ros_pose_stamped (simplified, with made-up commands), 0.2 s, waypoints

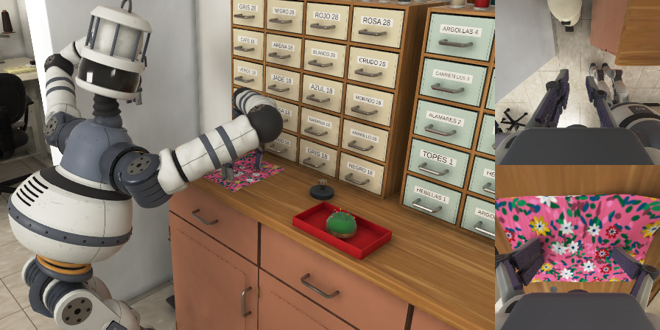R 431 -114 861, -1 0 -100, 100 0 -1, 118. L 319 300 1030, 0 0 -100, 0 -100 0, 30. Camera -454 -1087 1462, 62 67 -40, 73 -68 0
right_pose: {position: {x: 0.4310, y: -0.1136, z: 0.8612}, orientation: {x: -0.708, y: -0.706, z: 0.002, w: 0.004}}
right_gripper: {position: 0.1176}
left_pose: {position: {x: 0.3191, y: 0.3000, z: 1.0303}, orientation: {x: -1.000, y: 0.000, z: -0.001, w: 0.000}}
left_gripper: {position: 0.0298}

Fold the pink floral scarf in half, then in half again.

right_pose: {position: {x: 0.4303, y: -0.1157, z: 0.8652}, orientation: {x: -0.707, y: -0.707, z: 0.001, w: 0.001}}
right_gripper: {position: 0.1116}
left_pose: {position: {x: 0.3197, y: 0.3002, z: 1.0301}, orientation: {x: -1.000, y: 0.000, z: 0.000, w: -0.001}}
